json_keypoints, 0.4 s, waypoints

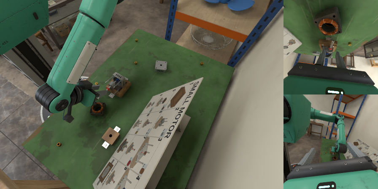R 323 -309 329, 14 99 -7, 90 -10 42, 110. L 469 7 81, 5 71 -71, -100 6 0, 34. Base. Camera 795 -177 617, -27 42 -87, 84 54 0
{"right": {"points": [305.9, -427.9, 337.4, 264.6, -302.8, 301.9, 381.9, -316.1, 356.4]}, "left": {"points": [463.5, -77.6, 166.4, 442.2, 8.7, 81.4, 495.6, 5.5, 81.6]}, "base": [0.0, 0.0, 0.000]}

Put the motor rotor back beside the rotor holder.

{"right": {"points": [305.7, -427.8, 337.5, 264.4, -302.7, 301.9, 381.7, -316.0, 356.4]}, "left": {"points": [464.3, -69.4, 131.7, 443.7, 17.2, 46.9, 497.1, 13.5, 47.0]}, "base": [-0.2, 0.0, 0.000]}
